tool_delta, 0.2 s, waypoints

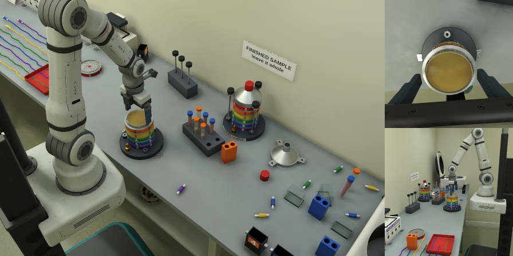R -199 1039 1065, 0 100 0, 76 0 -66, 99. Base. Camera 1203, 0 72 69, 100 0 0

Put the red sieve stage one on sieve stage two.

R504483482500500499500 B500500500
